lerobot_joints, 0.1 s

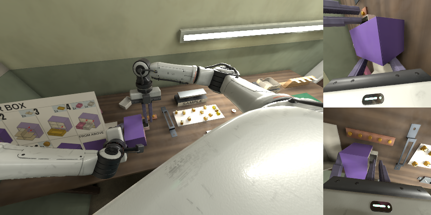R joints 67 37 -71 91 -92 98 -109, 433 -158 86, -24 13 -96, -33 -94 -5, 13. L joints 92 7 -129 116 -158 69 30, 455 -26 53, 68 -25 -69, -65 24 -72, 70. Torso joints 386. Base. Camera 134 -42 551, 54 -36 -76, -55 -84 0
{"right_j1.pos": 66.7, "right_j2.pos": 36.8, "right_j3.pos": -70.7, "right_j4.pos": 91.3, "right_j5.pos": -92.4, "right_j6.pos": 97.9, "right_j7.pos": -108.8, "right_grip.pos": 10, "left_j1.pos": 92.4, "left_j2.pos": 7.3, "left_j3.pos": -129.3, "left_j4.pos": 116.5, "left_j5.pos": -158.1, "left_j6.pos": 68.8, "left_j7.pos": 29.6, "left_grip.pos": 55, "t1.pos": 386.2, "forward.pos": 0.0, "left.pos": 0.0, "turn_left.pos": 0.0}

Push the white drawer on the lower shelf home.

{"right_j1.pos": 63.1, "right_j2.pos": 44.1, "right_j3.pos": -67.1, "right_j4.pos": 95.4, "right_j5.pos": -89.7, "right_j6.pos": 92.6, "right_j7.pos": -114.3, "right_grip.pos": 10, "left_j1.pos": 92.3, "left_j2.pos": 7.2, "left_j3.pos": -129.4, "left_j4.pos": 116.2, "left_j5.pos": -157.7, "left_j6.pos": 68.5, "left_j7.pos": 29.4, "left_grip.pos": 54, "t1.pos": 386.1, "forward.pos": -0.1, "left.pos": 0.0, "turn_left.pos": 0.0}
